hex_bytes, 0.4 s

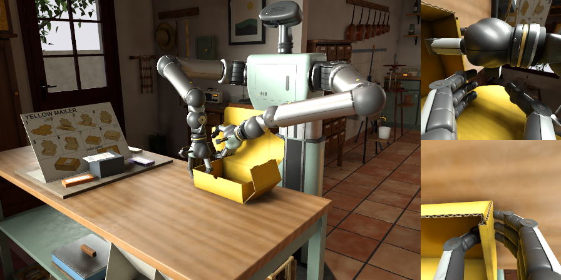R -43 484 1285, 6 100 -5, -71 8 70, 4, tips 0 -11 142, 23 11 145, 0 11 145, -23 11 145. L 17 358 1318, -56 44 70, -26 -90 35, 49, tips 0 34 145, 23 -33 146, 0 -33 147, -23 -32 146. Base. Camera 510, -1 25 97, 100 3 0

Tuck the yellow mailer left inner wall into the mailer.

800804800800800800FFF8008008008008008008008008008008008008067B49C28008008009A5800800800800800800800800800800800800800800800
